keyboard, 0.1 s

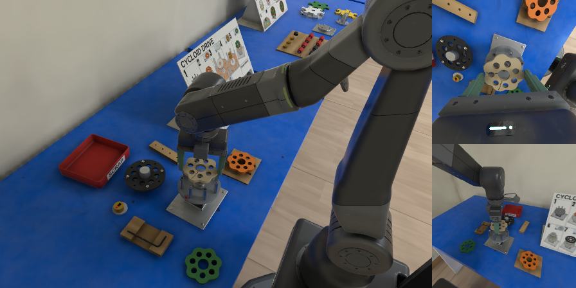R 15 591 525, 0 100 0, 100 0 -9, 87. Base. Camera 736, 6 69 72, 100 -9 0

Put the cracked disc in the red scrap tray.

> a12 r5 w4 q2 x10
